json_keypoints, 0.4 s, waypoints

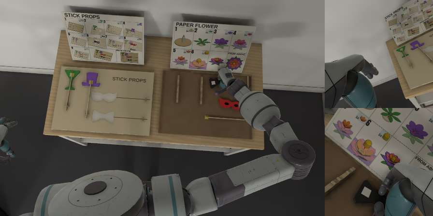R 632 -587 8, 0 0 -100, 100 -4 0, 9, tips 24 36 133, 26 77 135, 9 54 89. L 403 465 271, 0 0 -100, -100 0 0, 119, tips 21 14 152, 30 -130 154, 6 -130 154. Base. Camera 162 -167 1504, 23 -4 -97, -13 -99 1
{"right": {"points": [631.3, -586.9, 128.2, 617.3, -586.1, 8.1, 646.0, -587.4, 8.2], "thumb": [24.1, 36.0, 133.2], "index": [26.4, 76.5, 135.1], "middle": [8.9, 53.6, 89.1]}, "left": {"points": [403.2, 464.3, 391.1, 333.9, 464.8, 271.0, 472.9, 464.6, 271.2], "thumb": [21.4, 13.5, 151.9], "index": [29.9, -129.6, 153.6], "middle": [5.8, -130.1, 154.5]}, "base": [0.0, 0.0, 0.000]}

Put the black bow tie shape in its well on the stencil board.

{"right": {"points": [631.2, -586.9, 130.2, 621.6, -586.3, 10.2, 641.6, -587.2, 10.3], "thumb": [25.1, 46.0, 129.1], "index": [27.5, 67.6, 131.2], "middle": [8.9, 53.7, 82.3]}}
